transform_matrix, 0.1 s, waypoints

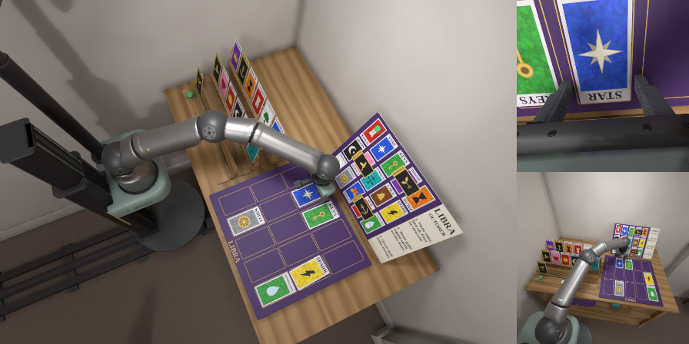R 649 -357 826, 7 0 -100, 1 100 0, 76. Camera 301 -595 1860, 16 35 -92, 91 -41 0
matrix: -0.998 0.007 0.067 0.649 0.007 1.000 -0.002 -0.357 -0.067 -0.002 -0.998 0.826; gripper: 0.076

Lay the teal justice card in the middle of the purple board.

matrix: -0.997 0.007 0.071 0.648 0.007 1.000 -0.003 -0.356 -0.071 -0.003 -0.997 0.840
